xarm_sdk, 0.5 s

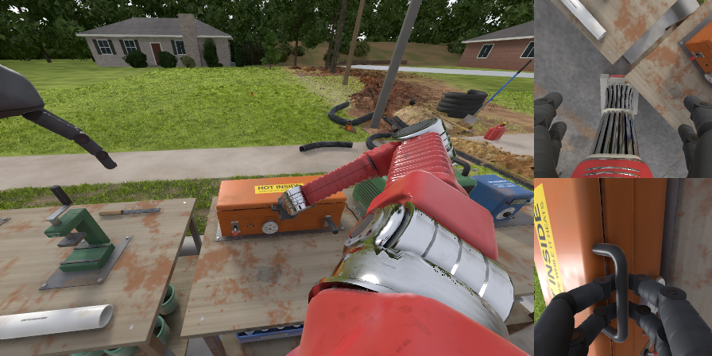R 365 -547 178, 45 -45 -78, -55 55 -63, 0, tips 18 -6 145, 18 1 145, -18 4 146, -18 -6 145. L 471 -32 566, 0 0 -100, 0 -100 0, 126, tips 18 74 147, 18 -74 147, -18 -74 147, -18 74 147. Camera 71 -69 713, 53 -64 -55, -77 -63 0
right.set_servo_cartesian([365.0, -547.1, 177.8, -140.8, -0.2, -134.9])
right.set_gripper_position(0)
right.move_thumb(18.4, -6.4, 144.9)
right.move_index(18.4, 0.6, 144.6)
right.move_middle(-18.4, 3.7, 146.2)
right.move_ring(-18.4, -5.8, 145.4)
left.set_servo_cartesian([471.1, -31.8, 566.2, -180.0, 0.1, 0.0])
left.set_gripper_position(850)
left.move_thumb(18.4, 74.0, 146.6)
left.move_index(18.4, -74.0, 146.6)
left.move_middle(-18.4, -74.0, 146.6)
left.move_ring(-18.4, 74.1, 146.5)

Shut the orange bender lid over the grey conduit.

right.set_servo_cartesian([358.0, -540.0, 183.7, -141.0, -0.3, -135.0])
right.set_gripper_position(173)
right.move_thumb(18.4, -24.8, 146.3)
right.move_index(18.4, 19.8, 146.1)
right.move_middle(-18.4, 19.6, 146.1)
right.move_ring(-18.4, -21.9, 146.4)
left.set_servo_cartesian([470.5, -31.5, 566.4, -180.0, 0.0, 0.0])
